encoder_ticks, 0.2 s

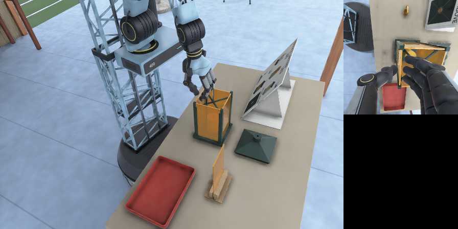R joints -2 11 -10 145 13 19 -34, 446 -39 233, 10 3 -99, 96 24 11, 11, tips 0 -19 176, 30 18 178, 0 15 178, -30 18 178. Torso joints 530. Camera 993 -726 927, -54 49 -68, 74 67 -10
2027,2173,1935,3702,2201,2261,1657,11,0,-19,176,30,18,178,0,15,178,-30,18,178,530

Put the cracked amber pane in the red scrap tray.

2036,2192,1946,3703,2216,2243,1643,15,0,-20,175,30,18,178,0,18,178,-30,18,178,530
